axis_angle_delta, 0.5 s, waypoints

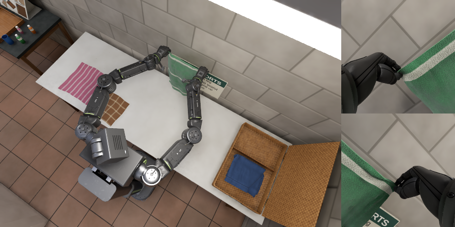R 812 -109 507, 61 3 -79, 79 4 62, 0, tips 14 40 101, 17 52 106, 4 40 102, -10 42 102, -23 43 92. L 811 159 510, 62 -4 -78, -78 4 -62, 0, tips 14 -42 101, 18 -49 106, 4 -39 103, -11 -40 102, -23 -42 92. Base. Camera 94 -281 1583, 30 16 -94, 54 -84 3

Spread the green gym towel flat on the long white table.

right position: -1.7 0.0 -1.2; rotation: 0.19 0.98 -0.01 0.8; thumb: 0.3 2.2 -1.4; index: 0.0 -2.1 -0.9; middle: 0.0 -0.2 -0.1; ring: 0.0 0.0 0.0; little: 0.0 0.0 0.0
left position: -1.7 0.0 -1.2; rotation: -0.05 1.00 0.01 0.9; thumb: 0.3 -2.2 -1.4; index: -0.2 2.1 -0.9; middle: 0.0 0.2 -0.2; ring: 0.0 0.0 0.0; little: 0.0 0.0 0.0
